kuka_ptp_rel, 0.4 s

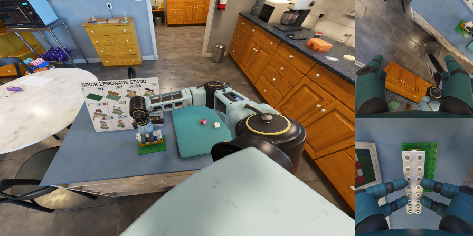R joints 61 41 -80 104 -114 86 92, 441 -142 89, 2 0 -100, -86 51 -2, 20, tips 19 -18 108, 19 18 108, -19 18 108, -19 -18 108. L joints 2 135 27 87 139 -113 108, 353 354 565, 0 0 -100, 0 -100 0, 112, tips 19 66 131, 19 -66 131, -19 -66 131, -19 66 131. Torso joints 804. Base. Head -41 52. Camera 107 -49 646, 46 -40 -79, -66 -75 0

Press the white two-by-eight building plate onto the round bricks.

R: PTP_REL {A1 -0.40, A2 -0.25, A3 -0.75, A4 -0.10, A5 -1.97, A6 -0.72, A7 0.54}
R: GRIP(5.2)
L: PTP_REL {A1 -0.47, A2 0.28, A3 0.11, A4 -0.40, A5 0.06, A6 0.08, A7 -0.15}
